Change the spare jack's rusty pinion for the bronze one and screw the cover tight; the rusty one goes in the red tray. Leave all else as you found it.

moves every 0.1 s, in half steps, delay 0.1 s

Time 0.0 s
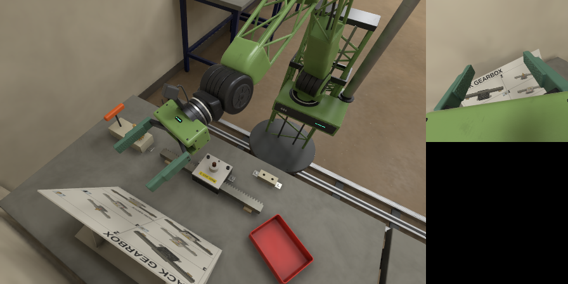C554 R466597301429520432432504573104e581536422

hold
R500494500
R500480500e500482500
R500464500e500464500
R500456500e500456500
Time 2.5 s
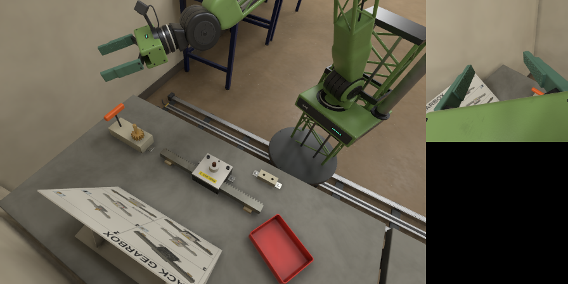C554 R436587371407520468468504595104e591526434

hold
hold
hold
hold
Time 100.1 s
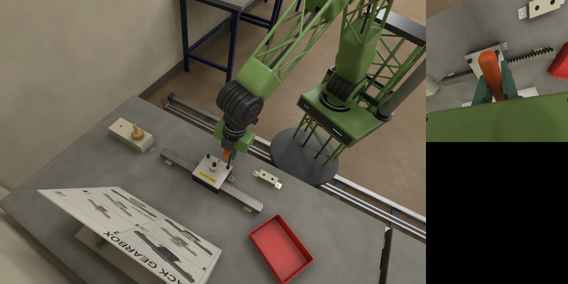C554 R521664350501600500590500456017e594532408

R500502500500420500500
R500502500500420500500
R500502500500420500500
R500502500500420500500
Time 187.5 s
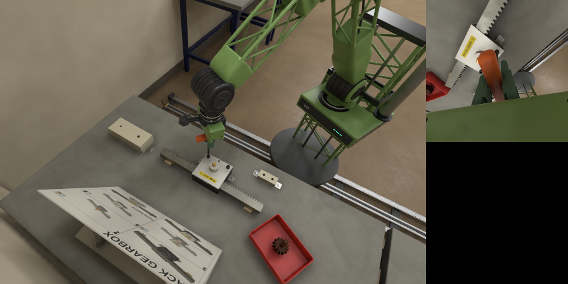C554 R503663361499600500464500593017e585535413

hold
hold
R500502500500534500500
R500502500500568500500
R500502500500580500500
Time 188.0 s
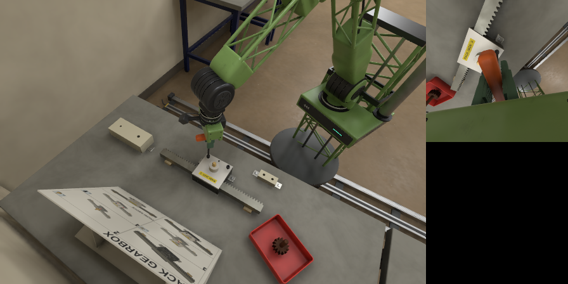C554 R503663361499600500488500599017e585535413

R500502500500580500500
R500502500500580500500
R500502500500582500500
R498502500501582498500
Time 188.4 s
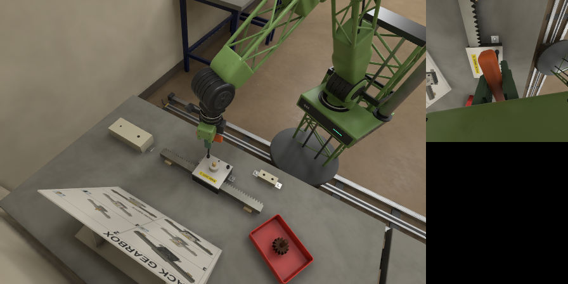C554 R503663361499600500540501592017e585535413

R498502500501580498500
R500502500500580500500
R500502500500580502500
R500502500502580500500
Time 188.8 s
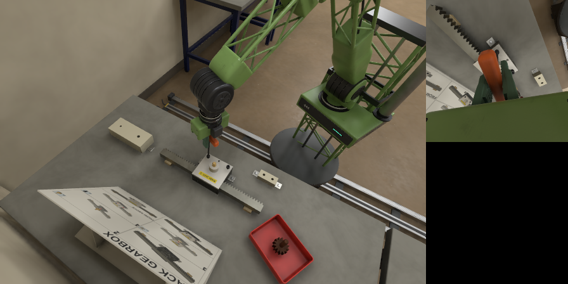C554 R503664361499600500586500551017e584536413

R498502500501580498500
R500502500500580500500
R500502502500580500500
R500502502500580500500
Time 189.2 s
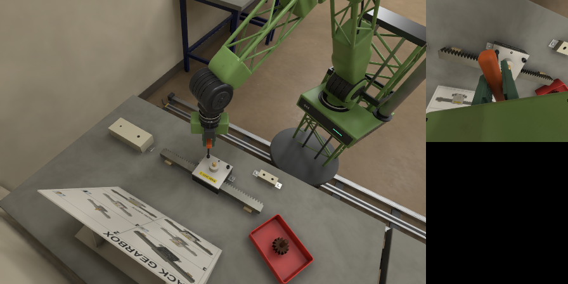C554 R503664361500600500599500485017e584536413

R498502500500580500500
R500502500502580500500
R500502500502580500500
R500502502500578500500
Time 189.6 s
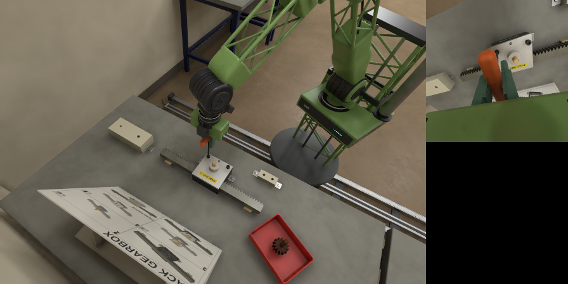C554 R503664361500600500572500430017e584536413

R500502502500578500500
R500502502500580500500
R500502502500580498500
R500502502500580498500
